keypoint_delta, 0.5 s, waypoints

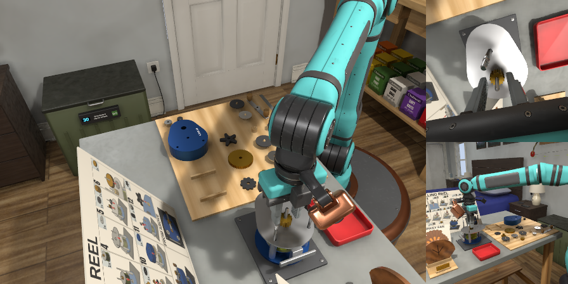R 122 544 390, 0 100 -1, 95 0 31, 34. Camera 1510, -3 66 75, 100 4 0

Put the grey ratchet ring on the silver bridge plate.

R480430570491500477509500523
